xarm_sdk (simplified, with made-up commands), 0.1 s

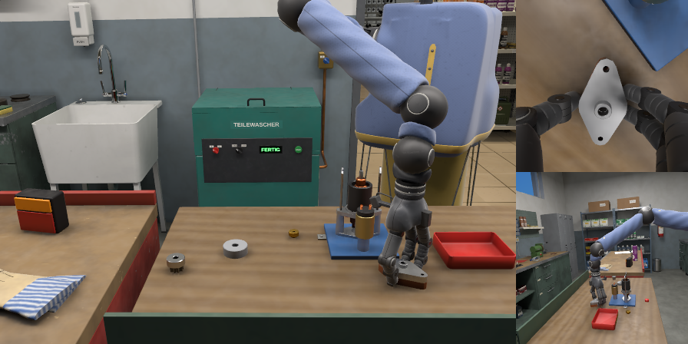R 790 199 22, 0 0 -100, -98 22 0, 51, tips 0 -38 176, 15 35 178, -15 36 178. Base. Camera 1693 438 578, -78 -53 -34, -56 83 -2
arm.set_servo_cartesian([789.5, 198.9, 22.4, 179.9, 0.1, -102.6])
arm.set_gripper_position(286)
arm.move_thumb(0.0, -38.1, 176.2)
arm.move_index(15.2, 35.1, 178.0)
arm.move_middle(-15.2, 36.0, 177.8)
base.move(0.0, 0.0, 0.0)

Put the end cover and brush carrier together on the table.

arm.set_servo_cartesian([789.6, 199.1, 22.8, 180.0, 0.1, -102.6])
arm.set_gripper_position(323)
arm.move_thumb(0.0, -41.5, 176.3)
arm.move_index(15.2, 39.6, 178.0)
arm.move_middle(-15.2, 40.4, 177.8)
